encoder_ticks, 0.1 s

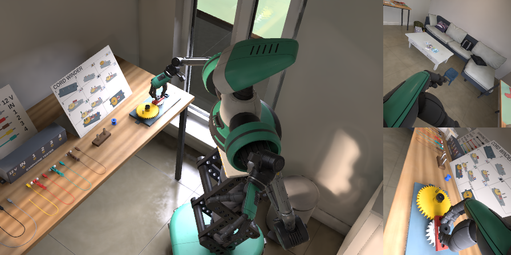R joints -50 45 42 91 99 -48 -62, 245 -573 66, 4 0 -100, 97 25 3, 17, tips 16 30 124, 24 60 126, 6 62 126, -10 43 56, -22 42 51. L joints -27 54 102 144 66 -115 108, 222 502 569, 85 -1 -53, 8 -98 15, 96, tips 15 12 123, 21 -106 124, 4 -106 125, -13 -107 122, -28 -104 102. Torso joints 340. Base. Camera 496 1119 1613, -18 -67 -72, -98 18 8
1477,2564,2521,3078,3170,1506,1339,17,16,30,124,24,60,126,6,62,126,-10,43,56,-22,42,51,1742,2661,3214,3684,2801,741,3271,96,15,12,123,21,-106,124,4,-106,125,-13,-107,122,-28,-104,102,340,0,0,2048

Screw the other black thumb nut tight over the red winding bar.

1475,2564,2524,3080,3170,1504,1337,2,19,45,120,22,49,122,6,52,121,-10,43,55,-22,42,51,1743,2660,3215,3685,2802,740,3270,96,15,12,123,21,-106,124,4,-106,125,-13,-107,122,-28,-104,102,340,0,0,2048
